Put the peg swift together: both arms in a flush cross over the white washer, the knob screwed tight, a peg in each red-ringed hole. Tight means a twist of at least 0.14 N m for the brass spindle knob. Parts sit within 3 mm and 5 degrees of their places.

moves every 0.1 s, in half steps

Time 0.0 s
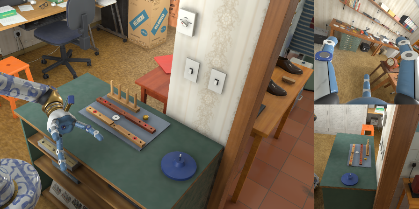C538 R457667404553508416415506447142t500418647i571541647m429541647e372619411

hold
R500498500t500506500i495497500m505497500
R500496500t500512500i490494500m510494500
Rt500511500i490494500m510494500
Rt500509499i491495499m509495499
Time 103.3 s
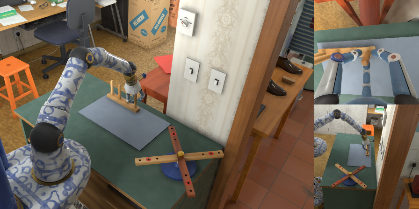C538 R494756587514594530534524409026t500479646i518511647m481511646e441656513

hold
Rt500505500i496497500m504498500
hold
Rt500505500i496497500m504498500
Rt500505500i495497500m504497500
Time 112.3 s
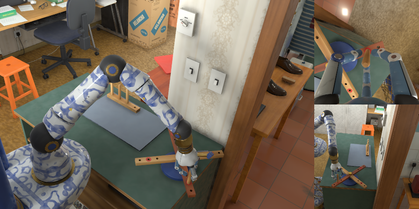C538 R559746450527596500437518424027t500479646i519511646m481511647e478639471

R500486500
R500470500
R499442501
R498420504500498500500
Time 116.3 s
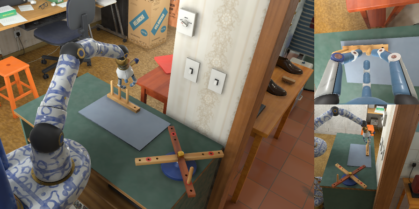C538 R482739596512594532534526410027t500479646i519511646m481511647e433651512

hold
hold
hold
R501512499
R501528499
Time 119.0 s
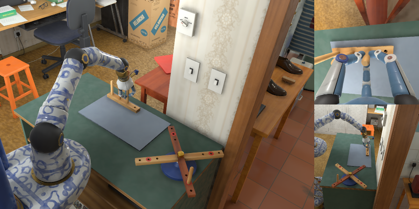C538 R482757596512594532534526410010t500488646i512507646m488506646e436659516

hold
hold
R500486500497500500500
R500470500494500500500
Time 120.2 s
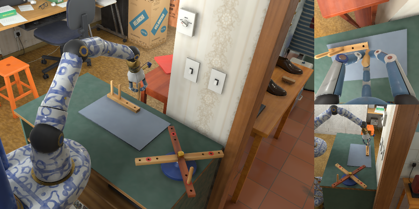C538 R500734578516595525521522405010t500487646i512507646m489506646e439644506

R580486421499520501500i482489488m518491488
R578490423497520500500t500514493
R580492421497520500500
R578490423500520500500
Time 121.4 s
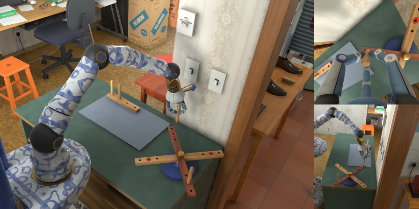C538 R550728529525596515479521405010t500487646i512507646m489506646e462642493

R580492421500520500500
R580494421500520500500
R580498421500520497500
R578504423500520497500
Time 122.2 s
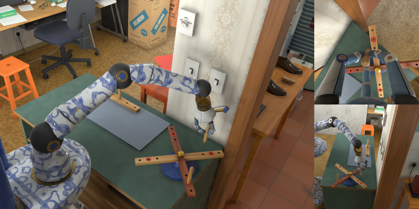C538 R580730498527596508453520414010t500487646i512506646m489506646e484655483

R530534471500508497500t500514493i481489488m518491489
R519534482
R509526492t500514492
R503516497
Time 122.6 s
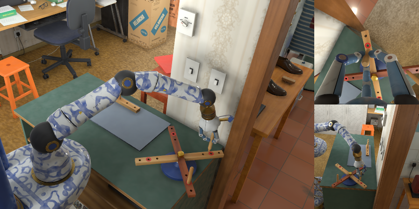C538 R585737494528596507450521416010t500487646i512506646m488506646e488660481

hold
hold
R499500501
hold
hold
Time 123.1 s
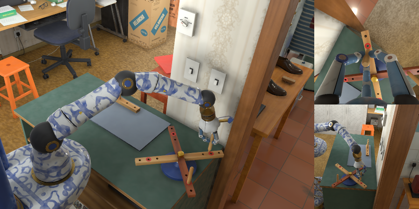C538 R585738494529596507451521416010t500487646i512507646m488506646e488660481

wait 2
R503500500
R506502500
R508504503500500503500
R510502504
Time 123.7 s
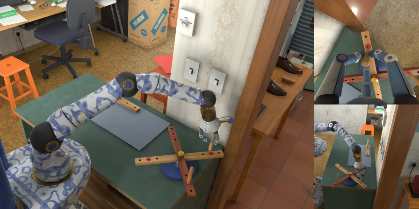C538 R586738494528596507450521416010t500487646i512507646m488506646e489662481

R510504502
R510504502
R508504503
R508506503
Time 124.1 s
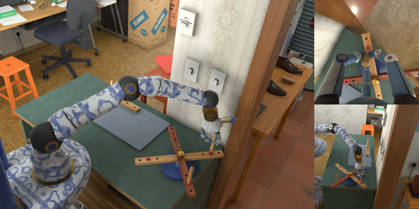C538 R588739495528596507450520416010t500487646i512507646m488506646e491665480

R506510500
R503510500
R500510500
R500510500
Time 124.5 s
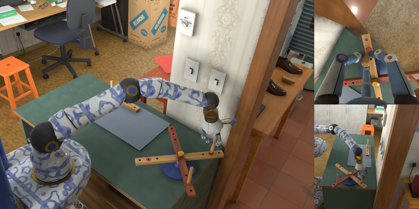C538 R589741495527596507450520416010t500487646i512507646m488506646e492667479

R500510500499500501500
R500510500
R500512500
R500510500
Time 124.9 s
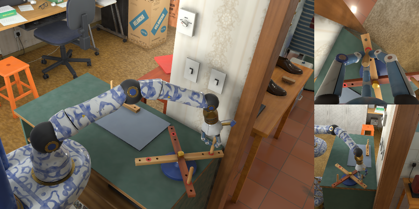C538 R589744495527596506450519416010t500487646i512507646m488506646e493668480

R500510500
R500510500
R500508500
hold
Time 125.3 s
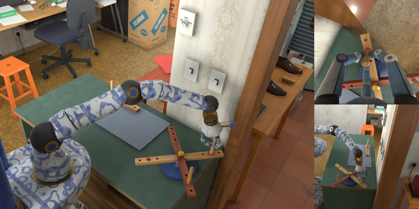C538 R589746495527596506450520416010t500487646i512507646m488506646e493669480

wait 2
Rt500507497i490494495m510495495
Rt500499500i499500500m501500500
Ri501500500m499500500
Rt500499500i501501500m499501500
Rt500499499i501501499m498501499
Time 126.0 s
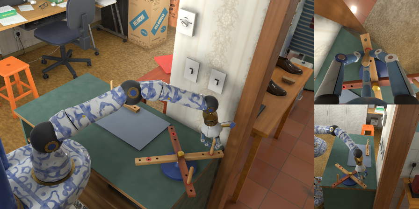C538 R589746495527596506450520416015t500485646i514508647m487507647e493669480

Rt500498499i502501499m498501499
Rt500494500i505503500m495503500
Ri504502500
Rt500496501
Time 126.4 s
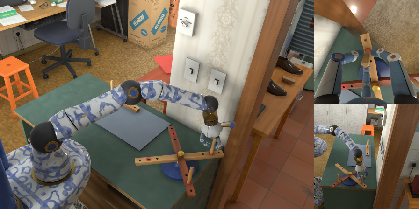C538 R589746495527596506450520416023t500480646i518510646m483509646e493669480

Ri501501500
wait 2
R500486500
R500470500
R500442500
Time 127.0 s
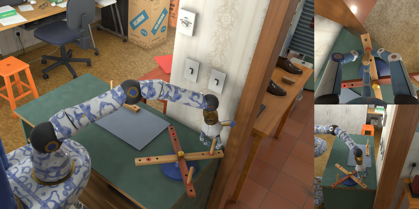C538 R589743495527596506450520416026t500479646i518511646m481510647e493668479

R497420503500498497500
R484408512502494493500e466442511
R465412527506488489500e446424521
R444432548506484489500e430416525
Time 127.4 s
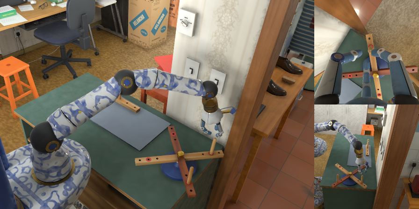C538 R586726498531594510455524414026t500479646i518511646m481510647e486656481

R429458562504482490500e426426527
R420476573502480496500
R419486574500482500500
R418494576500482503500
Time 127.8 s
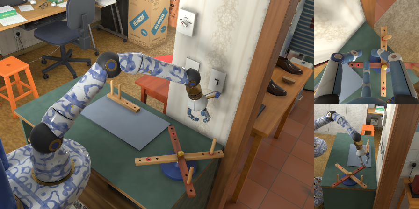C538 R572720510534593516467528410026t500479646i518511646m481510647e471643486

R418500576498482504500
R418504576498480504500
R419504574499480501500
R419504574499482501500
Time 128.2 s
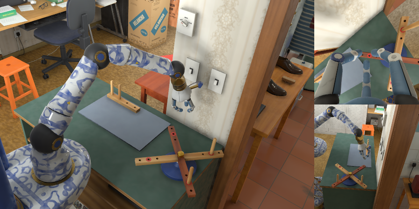C538 R553720528530593520481527406026t500479646i518511646m481510647e460638490

R418504576500482503500
R416506577500480503500
R418506576500480503500
R419506574501482501500
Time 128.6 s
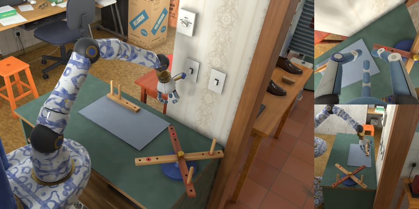C538 R538721542527593523492526404026t500479646i518511646m481510647e451636493

R419506574501482501500
R419504574501482501500
R419504574501482501500
R418506576501480501500
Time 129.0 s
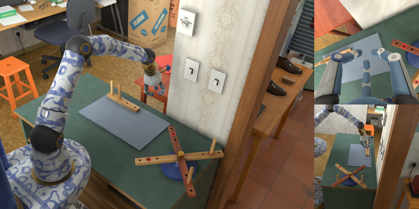C538 R521722558523593527504527404026t500479646i518511646m481510647e444635496

R419506574500480500500
R419506574500482500500
R418506576501482501500
R419506574501482501500
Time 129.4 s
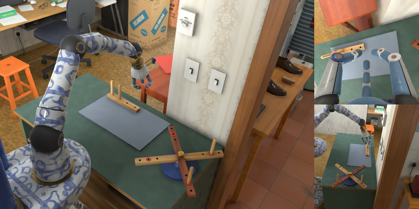C538 R501723576518593531519527406026t500479646i518511646m481510647e437638501

R419508574503480500500
R420514573503480500500
R422518572503482500500
R428524566501484499500
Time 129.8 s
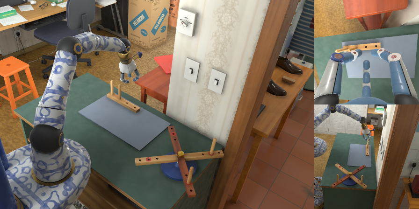C538 R486726590514593533530528409026t500479646i518511646m481510647e432643506

R432528562500484500500
R445534550499486501500
R458538540496488501500
R472538526499492501500
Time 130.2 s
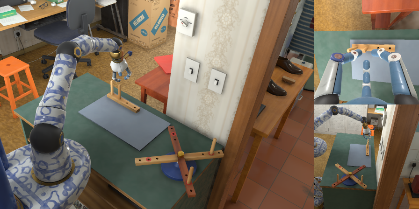C538 R473732602511594533540527412026t500479646i518511646m481510647e430651512

R483536517
R493526507
R499516501500500500500
R500506500
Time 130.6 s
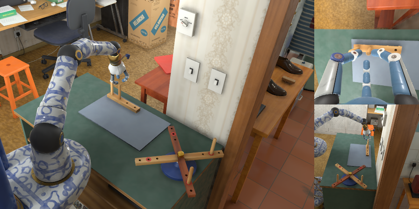C538 R470739605510594533542526413026t500479646i518511646m481510647e430655515

R501502499
hold
hold
hold
R500512500
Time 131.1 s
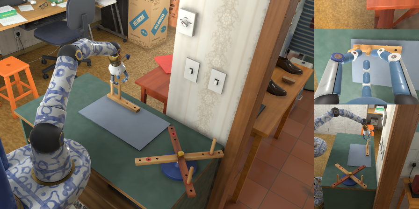C538 R470739605510594533542526413026t500479646i518511646m481510647e430655515

R500528500
R503548500
R503560500
R500560500
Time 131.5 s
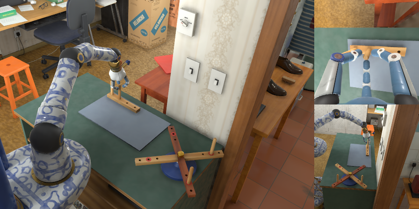C538 R471750605510594533542526413026t500479646i518511646m481510647e431659517

R499550499
R499534499
R500520500
hold
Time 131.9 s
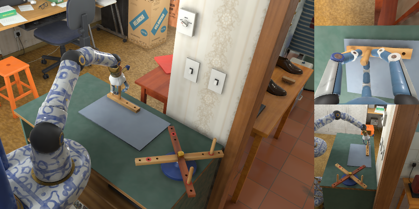C538 R470757605510594533542526413026t500479646i518511646m481510647e431663518

R500502500
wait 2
Rt500505500i496498500m505498500
hold
Rm505498500
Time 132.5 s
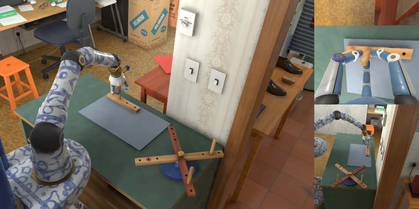C538 R470757605510594533542526413023t500481646i517510646m483510647e431663518

Rt500505500i496498500m505497500
Ri496498500m505497500
Rt500505500i496498500m505497500
Rt500504498i495497498m506496497
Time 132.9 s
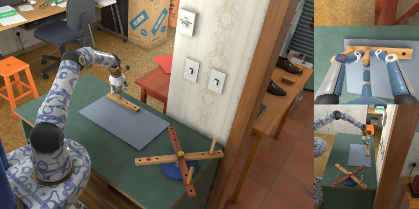C538 R470757605510594533542526413014t500485647i514508647m488508648e431663518

Rt500512493i485491490m516490489
Rt500520488i476486482m525485481
Rt500521487i474485480m526485479
Rm525486480
Rm525486481
